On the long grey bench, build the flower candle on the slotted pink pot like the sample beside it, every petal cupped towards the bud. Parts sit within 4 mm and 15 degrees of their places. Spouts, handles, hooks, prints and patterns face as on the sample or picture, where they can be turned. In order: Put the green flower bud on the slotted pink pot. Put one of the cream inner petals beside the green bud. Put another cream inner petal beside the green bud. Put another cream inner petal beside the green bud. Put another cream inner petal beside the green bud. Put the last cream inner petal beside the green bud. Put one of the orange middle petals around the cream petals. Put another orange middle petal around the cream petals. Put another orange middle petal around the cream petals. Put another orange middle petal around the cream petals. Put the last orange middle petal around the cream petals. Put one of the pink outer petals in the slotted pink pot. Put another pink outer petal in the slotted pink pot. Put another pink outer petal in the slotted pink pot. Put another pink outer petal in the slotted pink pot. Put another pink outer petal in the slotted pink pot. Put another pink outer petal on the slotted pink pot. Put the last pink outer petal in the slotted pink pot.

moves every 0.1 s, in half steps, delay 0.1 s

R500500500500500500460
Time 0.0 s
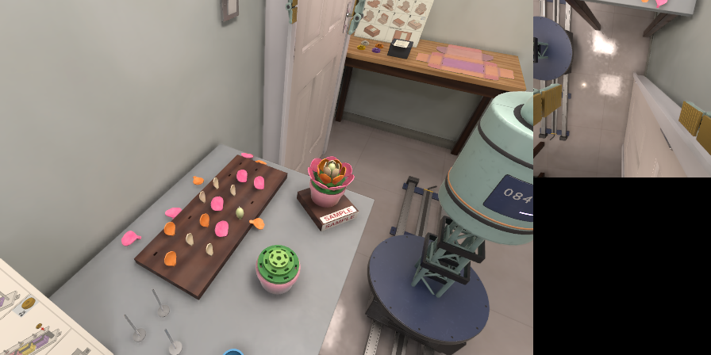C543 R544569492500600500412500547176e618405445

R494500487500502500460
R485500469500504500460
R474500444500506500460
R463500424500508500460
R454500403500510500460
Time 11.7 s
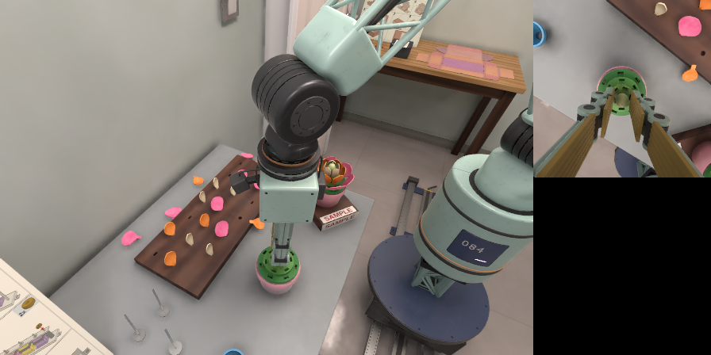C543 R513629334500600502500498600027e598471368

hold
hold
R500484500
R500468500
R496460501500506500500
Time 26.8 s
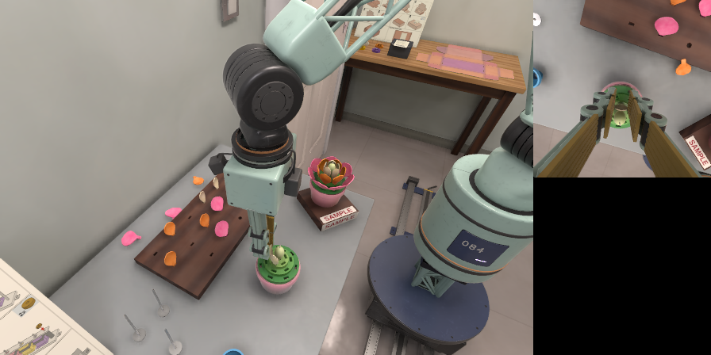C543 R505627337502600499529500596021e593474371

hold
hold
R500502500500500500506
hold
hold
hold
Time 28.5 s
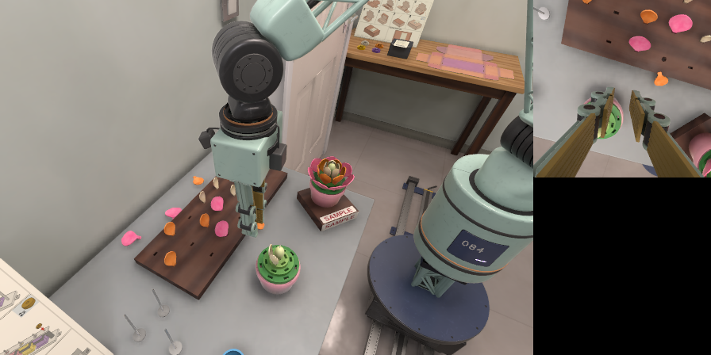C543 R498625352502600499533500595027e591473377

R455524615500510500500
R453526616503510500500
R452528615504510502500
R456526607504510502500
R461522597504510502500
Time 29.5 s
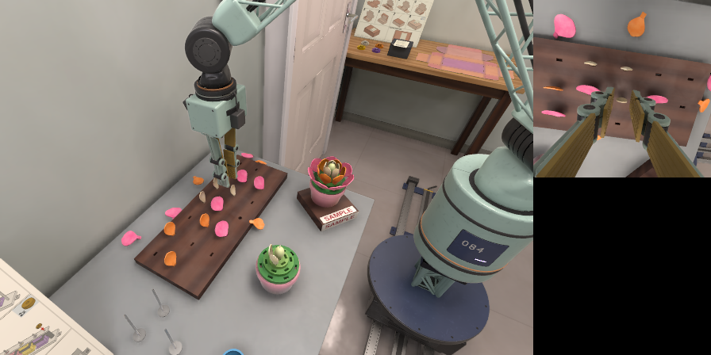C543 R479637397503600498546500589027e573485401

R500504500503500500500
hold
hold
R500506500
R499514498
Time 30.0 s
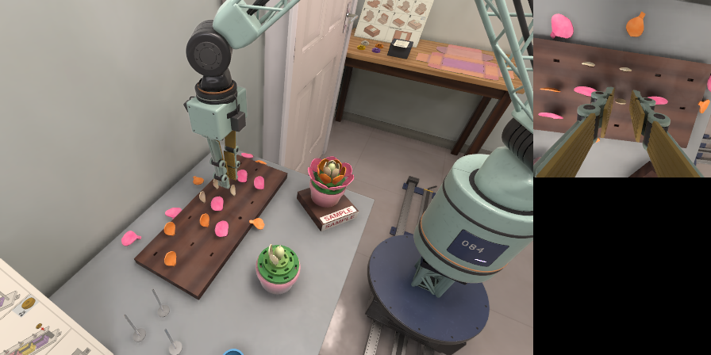C543 R479638398503600499546499589027e573485401

R499524498
R502530499
R500526500
R500516500
hold
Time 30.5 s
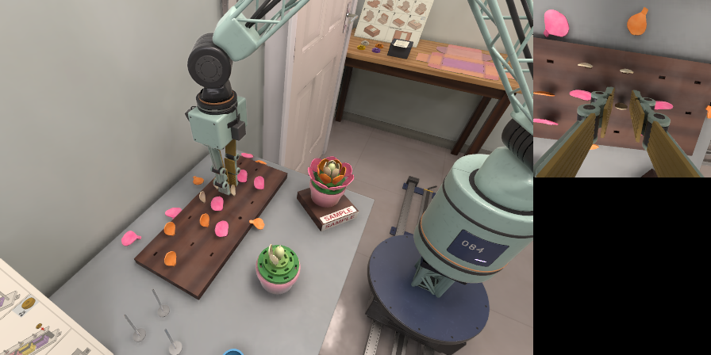C543 R479644397503600499546499589027e570487401

R500502500
hold
R500500500500500500493
hold
hold
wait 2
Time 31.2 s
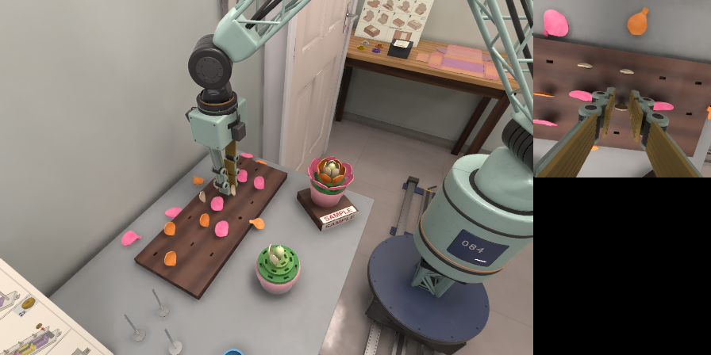C543 R479644397503600499546499589021e570487401

hold
R498486501
R498472501500502500500
R502462496500512500500
R507464486500524500500
R524468460499534498500
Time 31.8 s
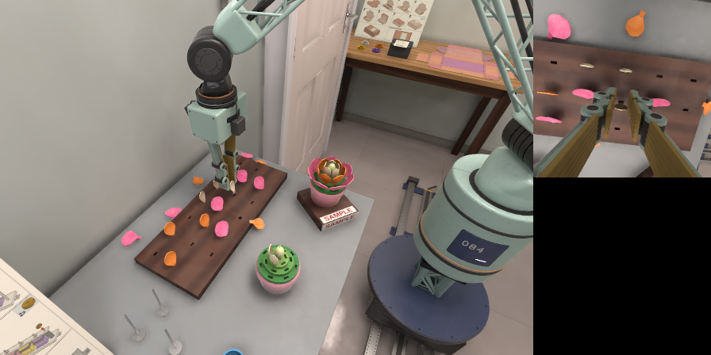C543 R479639397503600499549499587021e572485401

R542468432497542500500
R556468407497546500500
R565466400499546498500
R568468394499546498500
R569468391497548497500
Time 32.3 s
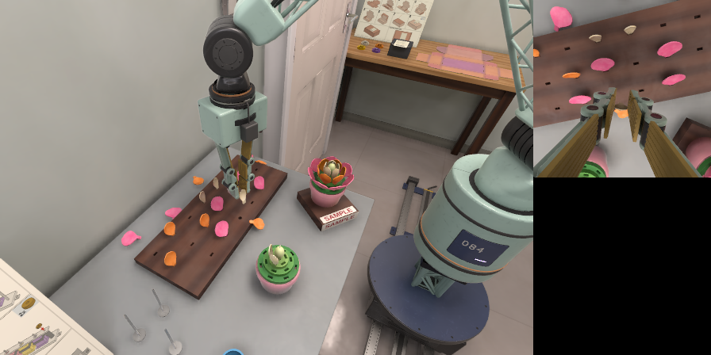C543 R490630379501600497577501563021e584476392

R567468393495548497500
R565470397495546497500
R562472405495544497500
R553480417495542494500
R535488445495536494500
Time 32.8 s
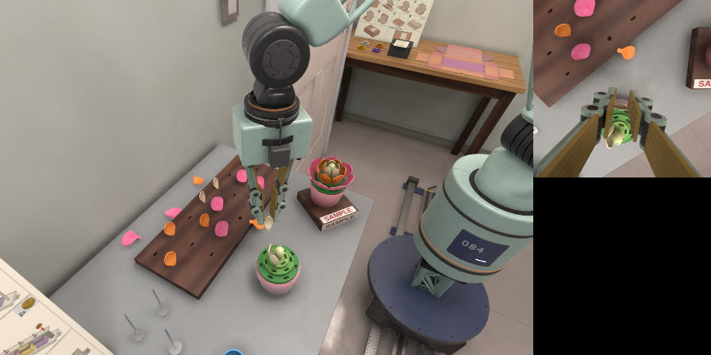C543 R508622352499600496597502525021e599467381

R519500469495530497500
R507512486495520497500
R502518493
hold
R500504500
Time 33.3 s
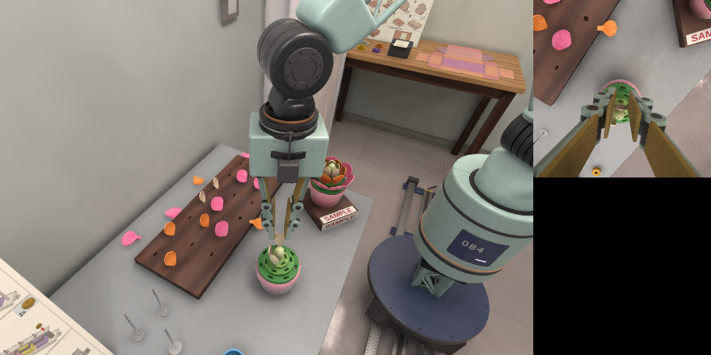C543 R513623344501600493600499502021e601467378

R500500500500500500500
hold
hold
R500506500
R500514500498500501500
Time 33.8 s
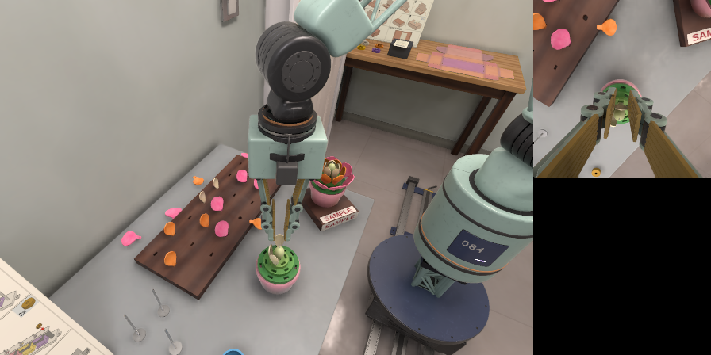C543 R513623344501600493600499502021e601467378

R499516498
R499512498
R500508497503500500500
R502508499506500501500
R500506497506500501500
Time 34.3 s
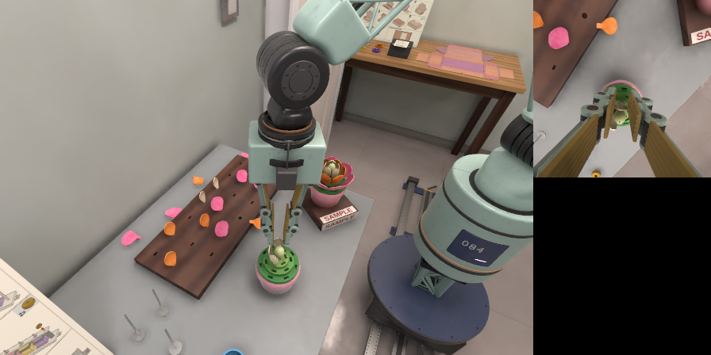C543 R513626343500600493600500502021e600468377

R500504497506500501500
hold
hold
hold
hold
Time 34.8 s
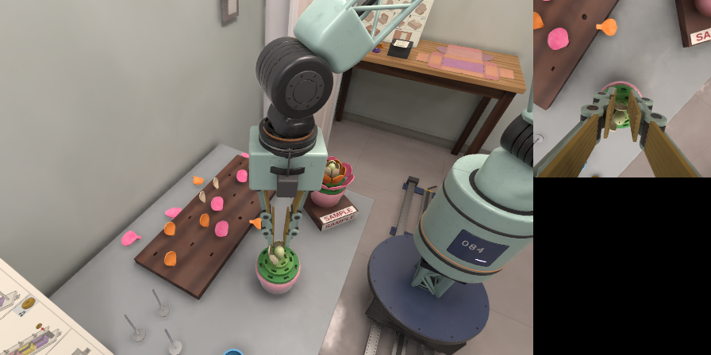C543 R513627343500600497600500502021e599468375

R500498500500500500507
hold
R500500500
hold
hold
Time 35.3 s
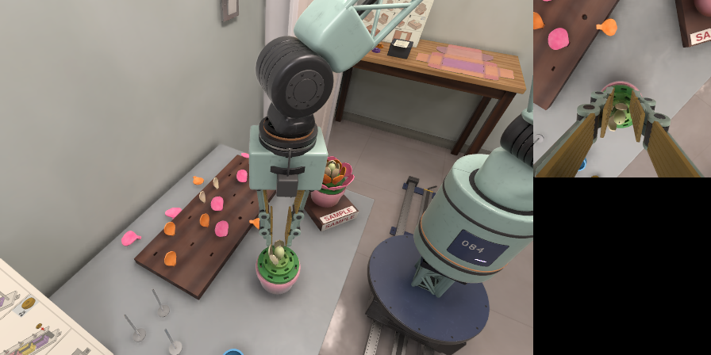C543 R513627343500600497600500502028e600468375

hold
R500488503
R499476506
R496470511500498500500
R490480516500494500500
R477494532500484500500
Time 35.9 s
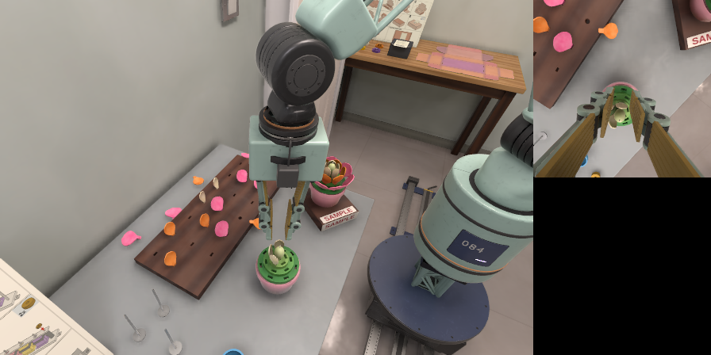C543 R512622345500600497600500504028e602467377

R462506552502474499500
R445516574502464499500
R434520586500458500500
R428520595501454502500
R424522596501452502500
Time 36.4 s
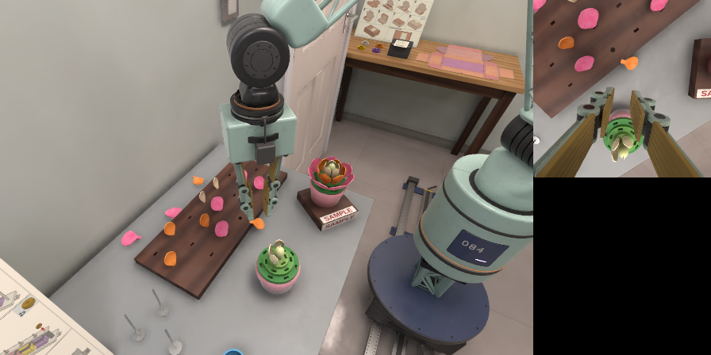C543 R500625361502600497595499532028e593471383

R424522596501450502500
R425524598503450503500
R427524597503450503500
R426522595503452503500
R429522590503456503500
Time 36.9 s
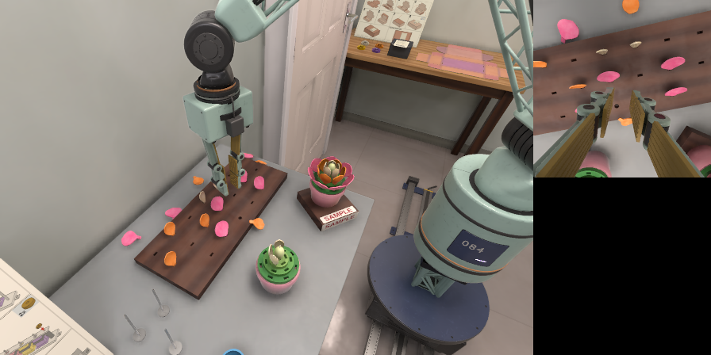C543 R480631387504600497571500571028e577481395

R438520579503460503500
R451518564503468503500
R464514545501478504500
R481512524501488504500
R492514509
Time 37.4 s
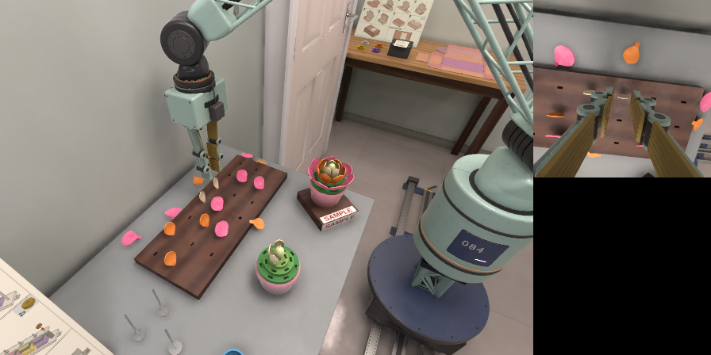C543 R466636404504600497546501589028e565492405

hold
R499504498
hold
hold
R502508499
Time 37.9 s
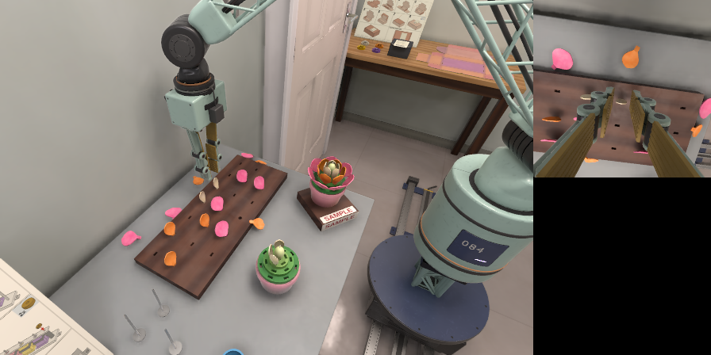C543 R466637404503600498546500589028e565492405

R502514499502498499500
R500526500
R500530500
R500526500
R500514500
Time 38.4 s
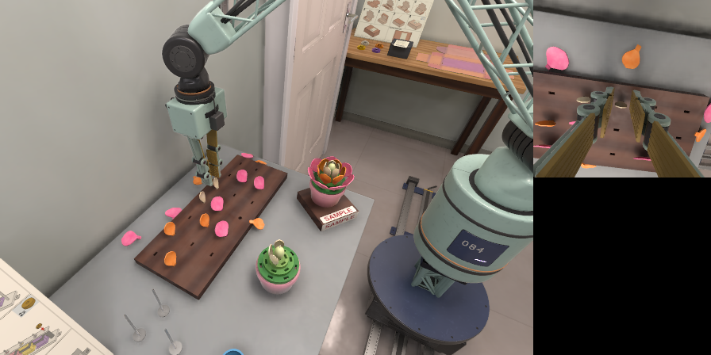C543 R466643404504600499545499589028e563495405

R500506500501500502500
hold
hold
hold
R500500500500500500493
hold
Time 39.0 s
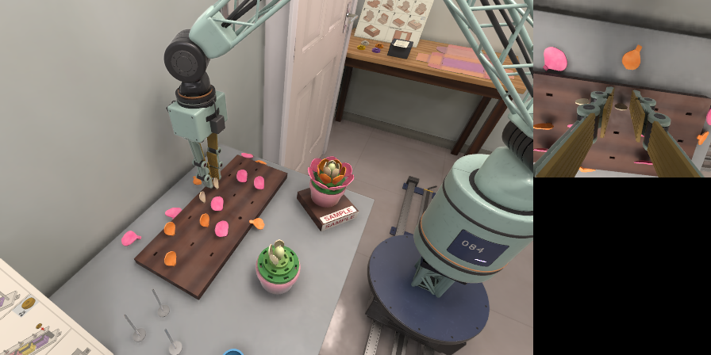C543 R466644404503600499545499589028e563495404

hold
hold
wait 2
R498486501
R498468501500498500500
R497452503500482500500
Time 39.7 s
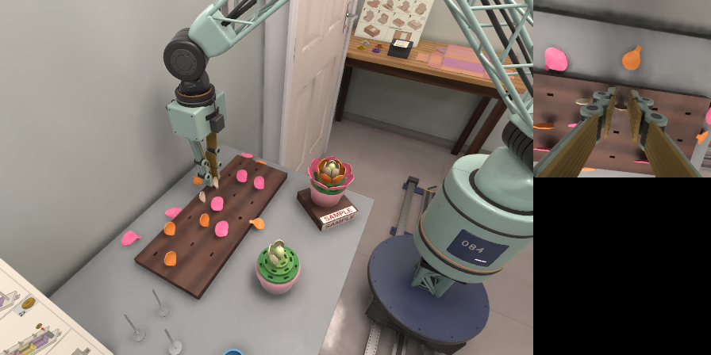C543 R466642404503600499545499589021e563495404

R497450497498462501500
R512456474498442501500
R533462449501432502500
R548464426503426503500
R559466415501426502500
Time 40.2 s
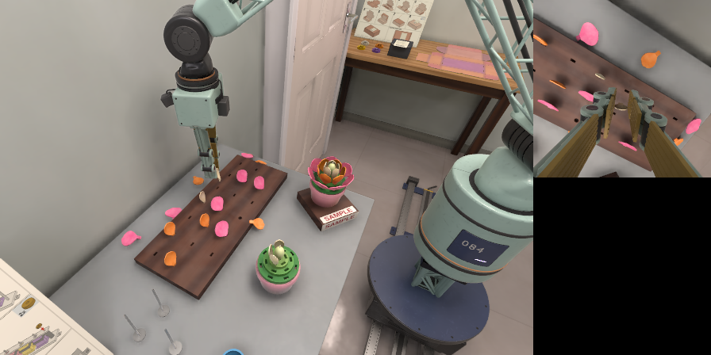C543 R470631397501600500502500600021e570488402

R563468409500426500500
R563470409502428499500
R563470407502428499500
R564470405500428497500
R566470404500430497500
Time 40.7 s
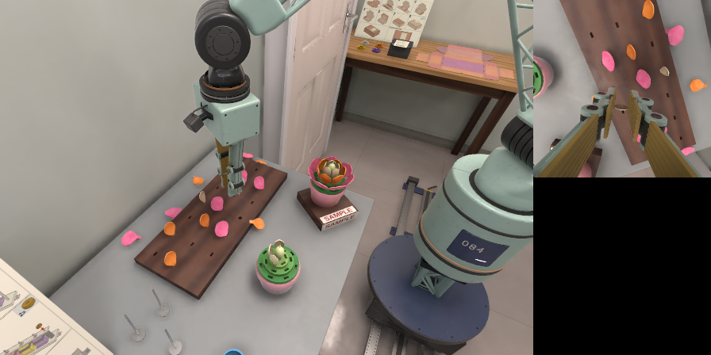C543 R486622374498600503439497579021e585476389

R564472405500430497500
R564472405500430497500
R563474407502428496500
R564476405502428496500
R563476407502428496500
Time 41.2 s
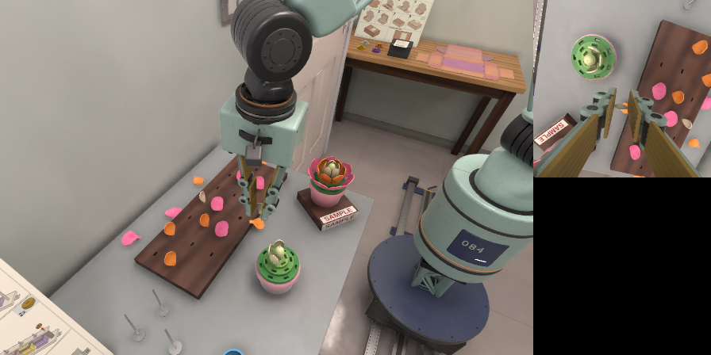C543 R504615349496600504403495525021e600468378

R561480411502426496500
R556484414502426496500
R546498431502430496500
R532512450502438496500
R515540477501448494500
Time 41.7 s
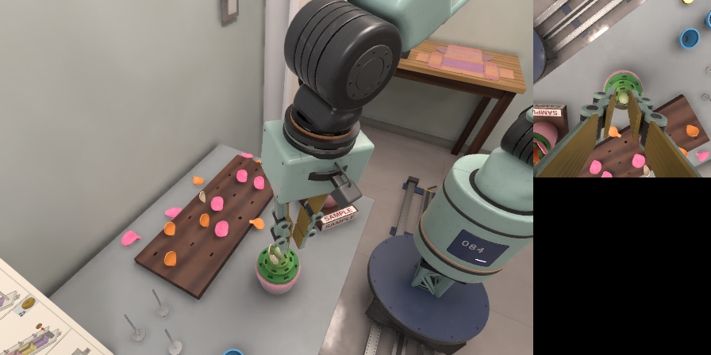C543 R518612328494600506408497460021e611463369

R502560496499460496500
R494558505497478497500
R497536505
R498516504
hold
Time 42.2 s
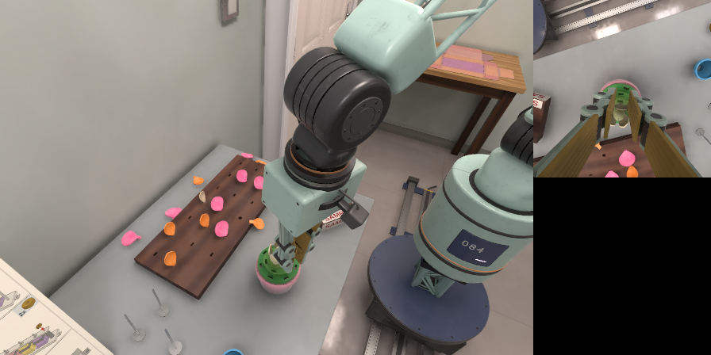C543 R519623327496600505421500439021e606467365

hold
hold
R500506500
R498512501499500498500
R498514501
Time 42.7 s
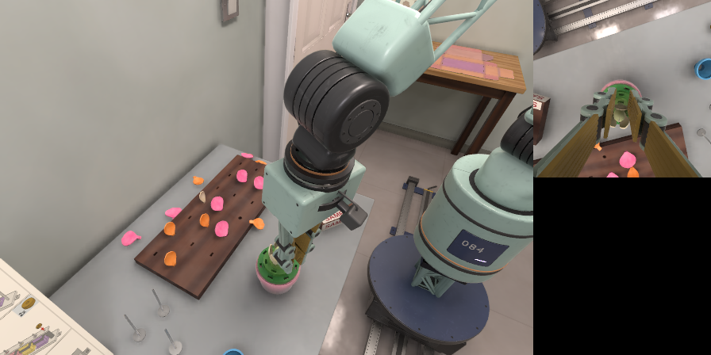C543 R519624327496600505421499439021e606467365

R498512501
R498508501497500500500
R497506503496500498500
R500504503495500497500
R500504500495500497500
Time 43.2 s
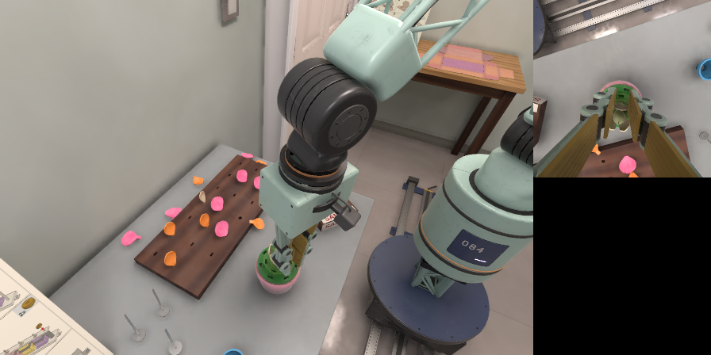C543 R518627328497600502421499439021e603468366

hold
hold
hold
R498500501500500500506
hold
hold
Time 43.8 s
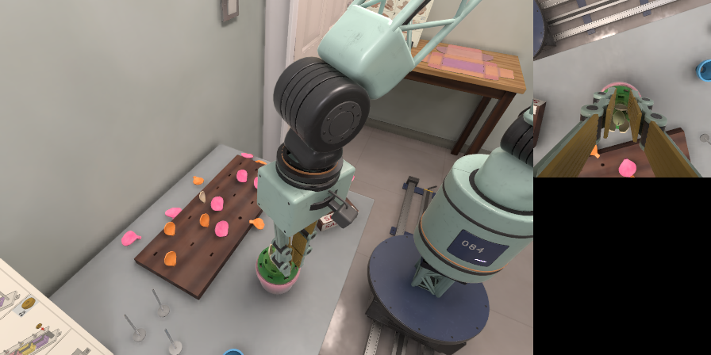C543 R518627328498600500421499439021e603468366

hold
hold
hold
R503486497
R506470495
R506452492
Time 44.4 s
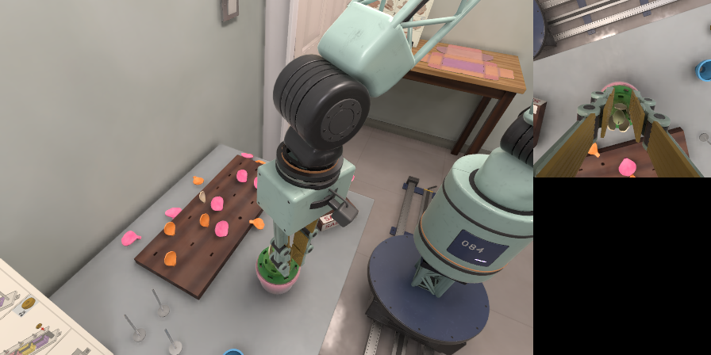C543 R518625328498600500421499439027e603468367

R505450493
R492464506502496499500
R473484527500492497500
R448506553500490497500
R430516576499486498500
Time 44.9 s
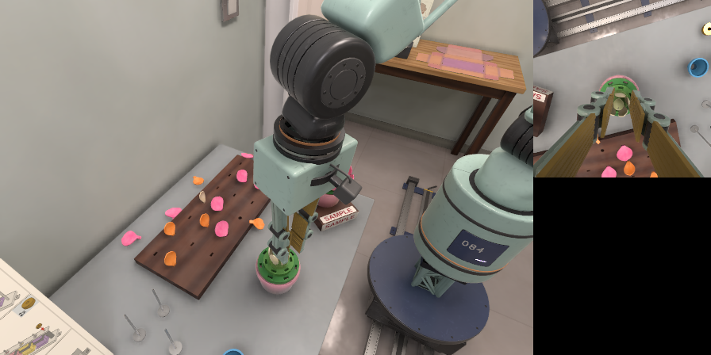C543 R515617330499600501423499436027e607465369

R418524586499484498500
R413528593499482498500
R413530593500482500500
R414528594501482502500
R412530594501482502500
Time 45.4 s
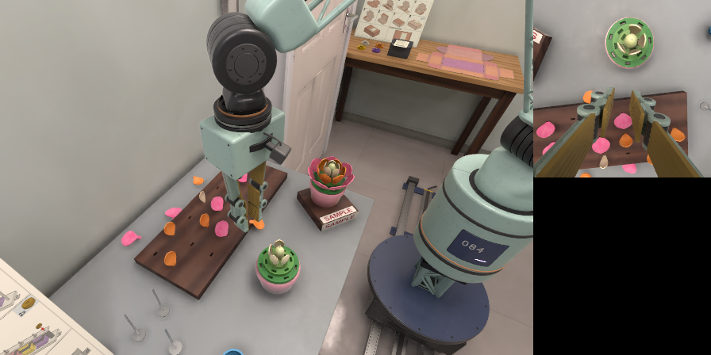C543 R492623355502600499435500424027e587476380

R412532594501482502500
R412532594501482502500
R413532593500482503500
R416530587500484503500
R426528580501486504500
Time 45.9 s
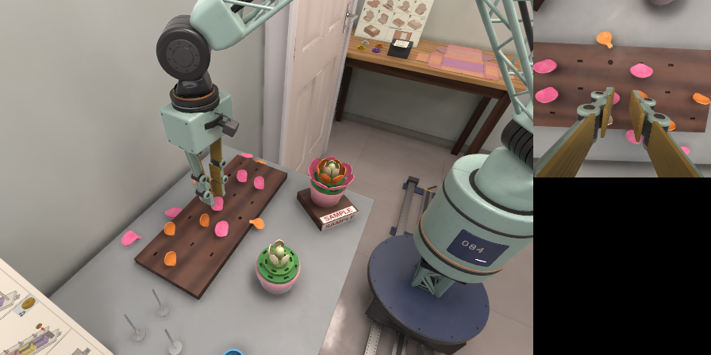C543 R469631380504600497448500415027e568490392

R440522562503488503500
R456518547503492503500
R474518524503496503500
R489518509
R497512500
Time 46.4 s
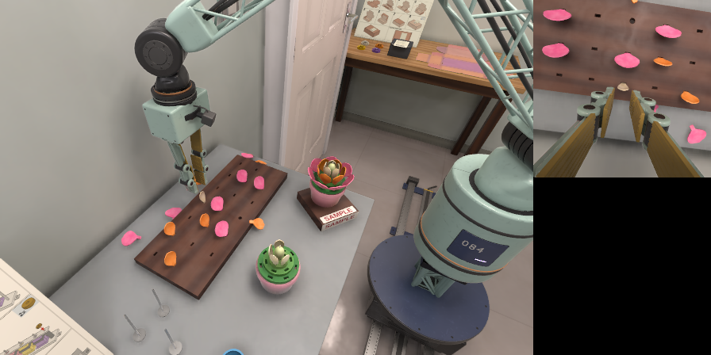C543 R459636390504600498454500411027e561498397

hold
hold
hold
R500508500
R500516500498498501500
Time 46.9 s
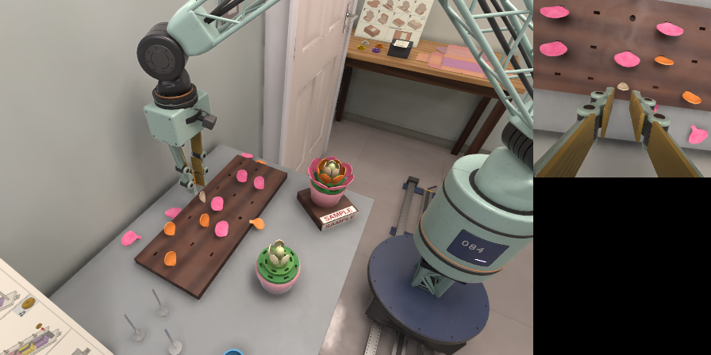C543 R459637390503600499454500411027e561498397

R500526500
R500528500
R500524500
R500516500501500502500
hold
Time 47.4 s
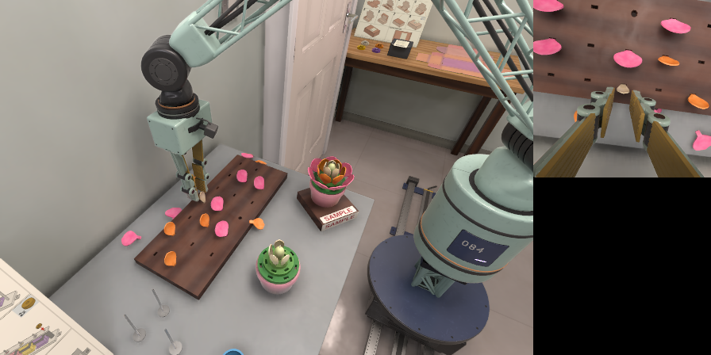C543 R459643390503600498454499411027e559500397

R502504499
hold
R500500500
hold
R500500500500500500493
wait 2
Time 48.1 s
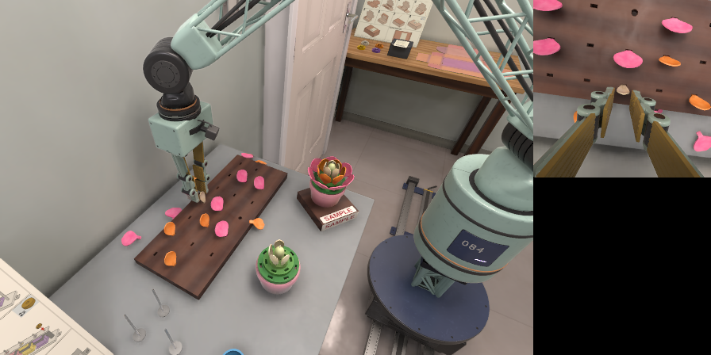C543 R459644390502600499454500411027e559500397

hold
hold
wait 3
R498484501
R497468503500504500500
R497452503500518500500
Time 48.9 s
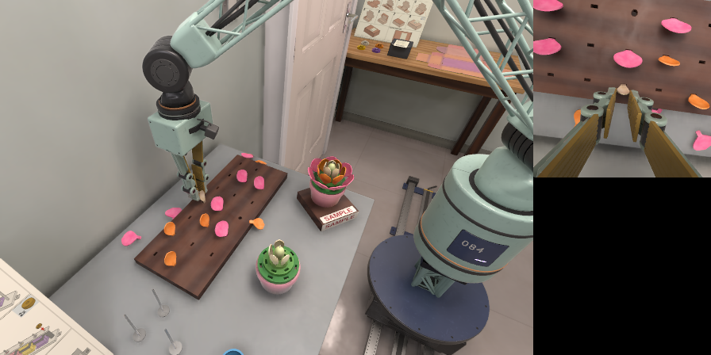C543 R459642390502600499454500411021e559499397

R500448497500536500500
R525452480500554500500
R549458459501564502500
R569462443501570502500
R579462435500572500500
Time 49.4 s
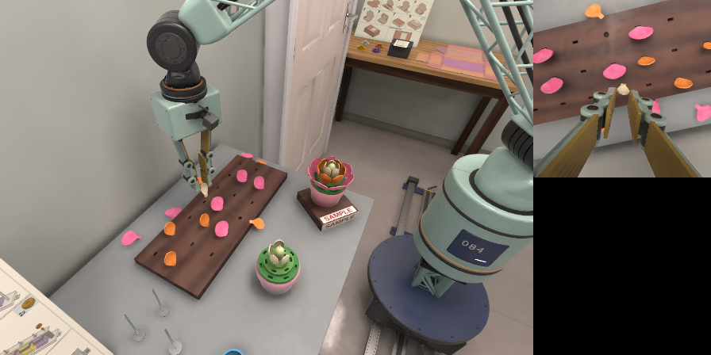C543 R465630385500600498421499438021e567491396

R585466430500572500500
R588466427499570498500
R588466427499570498500
R588468430497570497500
R588468427496568498500
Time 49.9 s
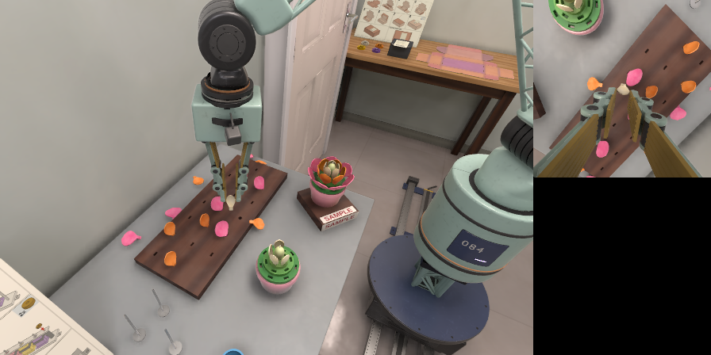C543 R490620365496600499400496505021e591472385

R585470430496566498500
R583470431495566497500
R582472432495568497500
R579476435495568497500
R574480436495568497500
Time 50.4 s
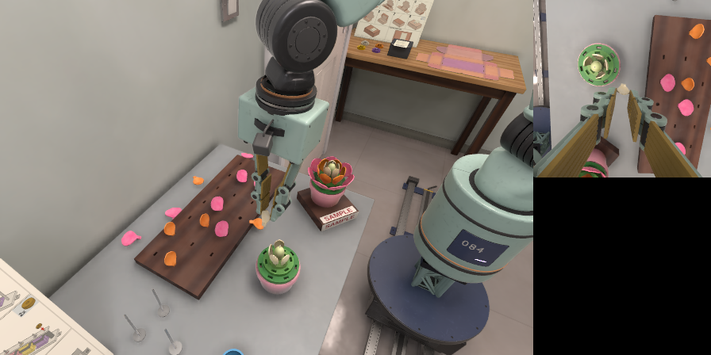C543 R512613347494600499422496563021e610462379

R563492445495564497500
R551504458495560497500
R528528474495550497500
R507554486496540498500
R495562494496526498500
